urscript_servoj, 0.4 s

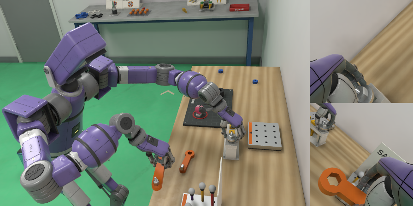R joints 117 42 -80 116 -117 76 -125, 518 -64 202, 1 0 -100, 93 36 0, 24, tips 16 26 124, 23 66 125, 7 65 125, -10 43 56. L joints 100 46 -69 76 57 -62 32, 671 272 110, 0 0 -100, -100 0 0, 34, tips 15 -22 124, 23 -71 125, 6 -71 125, -10 -40 63. Torso joints 408. Base. Camera 952 -697 970, -46 69 -55, 87 49 -12
servoj([2.0446, 0.7372, -1.3985, 2.0324, -2.0337, 1.3328, -2.1900]) # right
rq_move(190) # right
set_thumb([0.016, 0.026, 0.124]) # right
set_index([0.023, 0.066, 0.125]) # right
set_middle([0.007, 0.065, 0.125]) # right
set_ring([-0.010, 0.043, 0.056]) # right
servoj([1.7476, 0.7957, -1.2015, 1.3332, 1.0028, -1.0895, 0.5518]) # left
rq_move(163) # left
set_thumb([0.015, -0.022, 0.124]) # left
set_index([0.023, -0.071, 0.125]) # left
set_middle([0.006, -0.071, 0.125]) # left
set_ring([-0.010, -0.040, 0.063]) # left
set_torso([0.408])
set_base([0.000, 0.000, 0.0000])

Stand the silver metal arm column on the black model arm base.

servoj([2.0452, 0.7375, -1.3982, 2.0334, -2.0334, 1.3336, -2.1896]) # right
rq_move(229) # right
set_thumb([0.017, 0.052, 0.116]) # right
set_index([0.022, 0.053, 0.121]) # right
set_middle([0.006, 0.051, 0.119]) # right
servoj([1.7944, 0.7985, -1.1792, 1.3421, 1.0285, -1.1514, 0.5331]) # left
rq_move(203) # left
set_thumb([0.017, -0.043, 0.119]) # left
set_index([0.023, -0.060, 0.123]) # left
set_middle([0.006, -0.060, 0.122]) # left
set_ring([-0.010, -0.040, 0.059]) # left
